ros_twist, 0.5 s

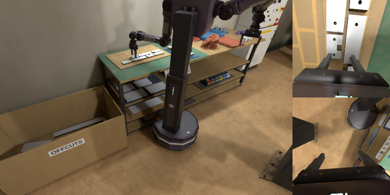R 301 -413 1137, 0 0 -100, 0 100 0, 110. L 30 595 905, 1 0 -100, -38 -92 0, 63. Base. Camera -1300 -498 1635, 65 46 -61, 57 -82 0

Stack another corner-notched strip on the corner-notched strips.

right_twist: {linear: {x: 0.000, y: 0.000, z: 0.000}, angular: {x: 0.00, y: 0.00, z: 0.00}}
right_gripper: {position: 0.110}
left_twist: {linear: {x: -0.170, y: -0.006, z: 0.001}, angular: {x: 0.01, y: 0.00, z: 0.01}}
left_gripper: {position: 0.063}
cmd_vel: {linear: {x: 0.000, y: 0.000}, angular: {z: 0.000}}
